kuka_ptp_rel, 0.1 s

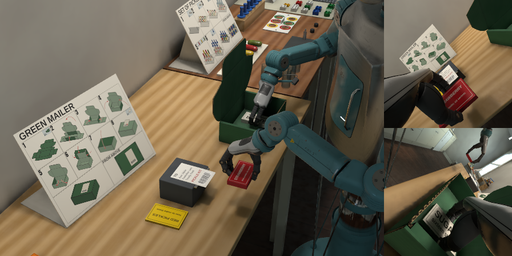R joints -13 47 -8 128 48 -57 -33, 335 -249 870, 18 -11 -98, 52 85 0, 50, tips 16 12 125, 21 77 125, 4 77 126. L joints 45 50 -46 116 51 -69 22, 477 200 985, 0 0 -100, -87 50 0, 52, tips 16 -9 125, 21 -76 126, 5 -77 125. Torso joints 372. Base. Camera 719 1347 1912, -7 -83 -55, -100 9 0

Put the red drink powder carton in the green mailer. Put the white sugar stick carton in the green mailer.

R: GRIP(34.8)
L: GRIP(37.3)
